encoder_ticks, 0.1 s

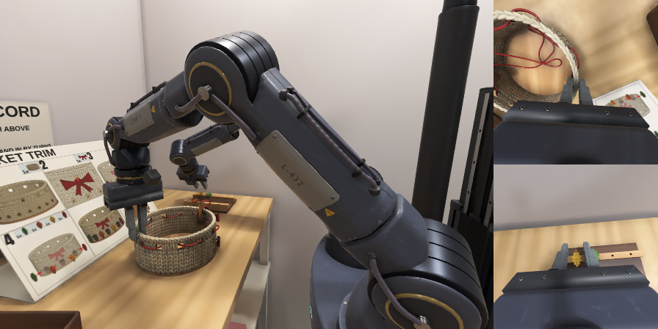R joints -14 57 -31 60 -42 69 -77, 619 -390 61, 0 -70 -72, -100 0 0, 29. L joints -16 47 6 67 -24 74 -6, 568 76 85, 0 0 -100, 56 83 0, 11. Torso joints 403. Base. Camera 213 520 347, 22 -95 -20, -97 -23 1
1891,2694,1693,2733,1572,2827,1172,29,1870,2585,2113,2809,1774,2894,1982,11,403,0,0,2048

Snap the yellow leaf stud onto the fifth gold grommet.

1887,2697,1689,2736,1567,2823,1178,29,1870,2585,2112,2808,1774,2895,1984,0,403,0,0,2048
